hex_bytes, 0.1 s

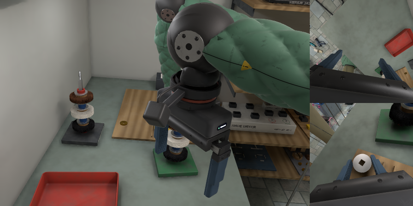R 207 737 1092, 37 71 -60, -85 0 -52, 55. L 66 302 349, 0 100 0, -61 0 79, 110. Base. Camera 777, 3 48 88, 100 -6 0

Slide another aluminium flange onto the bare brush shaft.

86C7F879080080080097E7FF7FB7FF800800800000800800800
